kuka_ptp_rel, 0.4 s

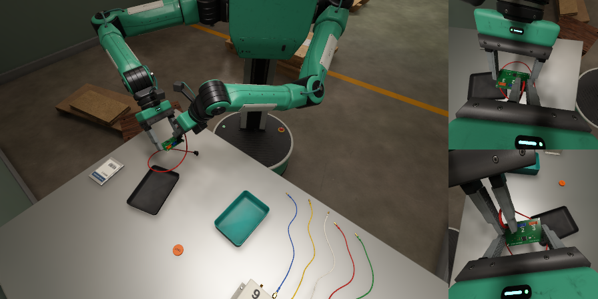R joints 74 71 -79 109 -92 48 -28, 623 -323 109, 47 43 -77, 84 -49 23, 79. L joints 66 -15 -53 59 -110 80 -63, 605 -292 133, -10 -61 -79, -84 47 -26, 13. Torso joints 567. Camera 1110 -95 683, -63 -6 -78, -9 100 -1

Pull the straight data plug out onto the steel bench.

R: GRIP(68.8)
L: PTP_REL {A1 0.41, A2 0.02, A3 0.05, A4 0.89, A5 0.15, A6 0.49, A7 1.01}
L: GRIP(0.0)
